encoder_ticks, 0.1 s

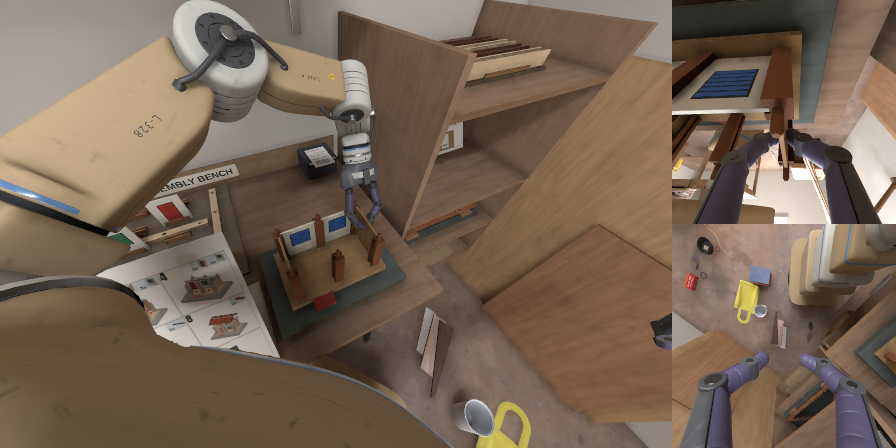R joints 145 45 -112 126 -84 41 77, 293 -296 288, -1 0 -100, 1 100 0, 34, tips 0 -25 146, 0 25 147. L joints 108 5 -134 60 -47 64 -64, 432 114 138, -35 -34 -87, 75 -66 -4, 0, tips 0 8 145, 0 -7 146. Torso joints 536. Base. Head 25 50. Camera 90 31 551, 58 27 -77, 42 -91 0
3698,2558,779,3482,1096,2514,2919,34,0,-25,146,0,25,147,3274,2108,522,2726,1513,2772,1324,0,0,8,145,0,-7,146,536,0,0,2048,2332,2617

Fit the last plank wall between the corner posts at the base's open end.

3698,2558,779,3482,1096,2514,2919,34,0,-26,146,0,25,147,3260,2109,522,2725,1520,2758,1324,0,0,-17,130,0,31,119,536,0,0,2048,2330,2617
